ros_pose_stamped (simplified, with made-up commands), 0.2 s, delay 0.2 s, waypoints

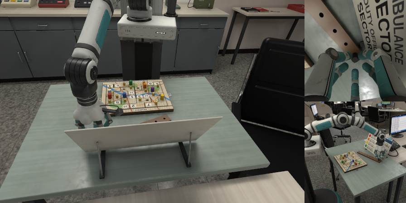R 759 -74 62, 0 0 -100, 52 -86 0, 35, tips 0 -25 147, 24 -8 146, 15 21 147, -15 20 146, -24 -8 146. Base. Camera 1196 141 568, -79 -3 -62, -7 100 4
pose: {position: {x: 0.7589, y: -0.0740, z: 0.0624}, orientation: {x: -0.963, y: -0.269, z: -0.002, w: 0.002}}
gripper: {position: 0.0345}
thumb: {thumb_x: 0.0000, thumb_y: -0.0251, thumb_z: 0.1465}
index: {index_x: 0.0238, index_y: -0.0076, index_z: 0.1464}
middle: {middle_x: 0.0148, middle_y: 0.0207, middle_z: 0.1466}
ring: {ring_x: -0.0152, ring_y: 0.0202, ring_z: 0.1464}
little: {little_x: -0.0235, little_y: -0.0077, little_z: 0.1462}
base: {forward: 0.0000, left: 0.0000, turn_left: 0.000}

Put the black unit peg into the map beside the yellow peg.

pose: {position: {x: 0.7593, y: -0.0744, z: 0.0425}, orientation: {x: -0.964, y: -0.265, z: 0.002, w: 0.002}}
gripper: {position: 0.0252}
thumb: {thumb_x: 0.0000, thumb_y: -0.0201, thumb_z: 0.1465}
index: {index_x: 0.0198, index_y: -0.0066, index_z: 0.1464}
middle: {middle_x: 0.0118, middle_y: 0.0167, middle_z: 0.1466}
ring: {ring_x: -0.0122, ring_y: 0.0172, ring_z: 0.1463}
little: {little_x: -0.0195, little_y: -0.0067, little_z: 0.1462}
base: {forward: -0.0001, left: 0.0003, turn_left: 0.000}
